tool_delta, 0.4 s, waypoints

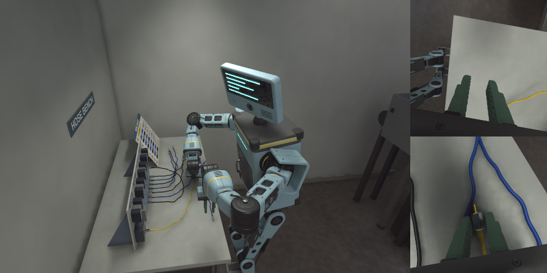R -59 1069 1330, 4 87 50, 100 1 -9, 21. L 28 873 852, 1 99 -10, -100 0 -8, 25. Base. Camera 1085, 0 49 87, 100 -1 0

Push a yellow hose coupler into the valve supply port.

R500499500500500500479 L500500500 B500500500
